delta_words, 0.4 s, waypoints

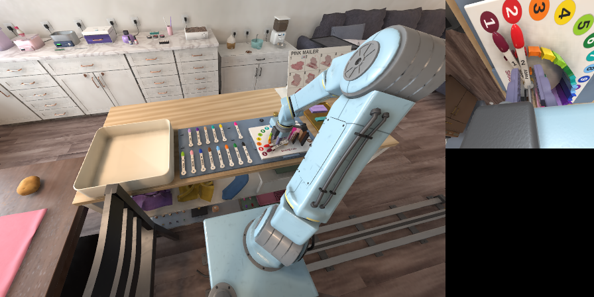R 257 541 473, 0 100 -1, -25 0 97, 22. Camera 608, 0 78 62, 100 0 0

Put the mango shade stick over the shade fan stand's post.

R left 54 up 15 near 10 cw 21
